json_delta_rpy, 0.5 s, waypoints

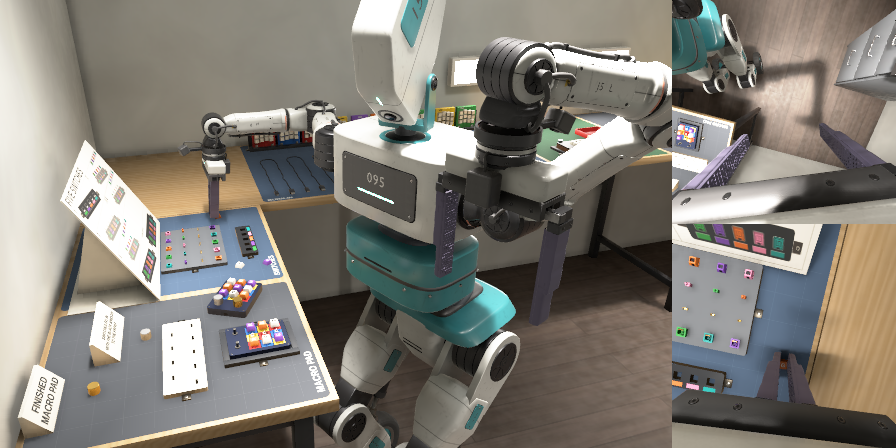R 172 -649 819, 9 -4 -99, -35 -94 0, 14. L 343 398 1126, 0 0 -100, 0 100 0, 128. Base. Camera 857 723 1492, -58 -69 -43, -76 65 -1

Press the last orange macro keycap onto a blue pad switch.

{"right": {"position": {"x": 3.6, "y": 8.7, "z": 18.9}, "grip": 0.00}}
